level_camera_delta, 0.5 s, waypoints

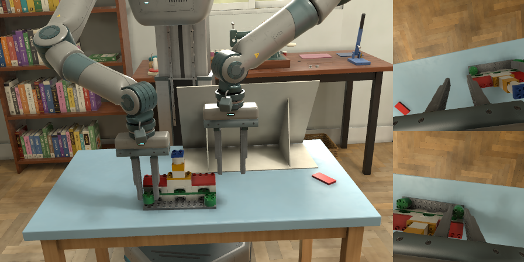R -150 514 904, 0 100 0, -100 0 3, 30. L 67 449 901, 0 100 0, -100 0 4, 46. Base. Camera 557, -2 36 93, 100 5 0

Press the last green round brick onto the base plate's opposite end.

R500506504500500501470 L500500499500500500500 B500500500
